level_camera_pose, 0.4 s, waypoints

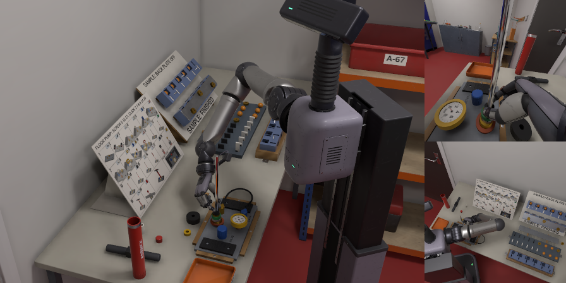R 13 1043 1261, 49 78 -39, -62 1 -78, 4, tips 13 26 105, 14 49 104, 6 36 61, -8 34 54. Base. Camera 1126, 0 53 85, 100 0 0
R503761565549578461438501422004t500500500i500500500m500500500r500500500 B500500500

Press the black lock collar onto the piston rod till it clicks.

R503761565549578462438501422018t500492500i499512501m500500501r500499501
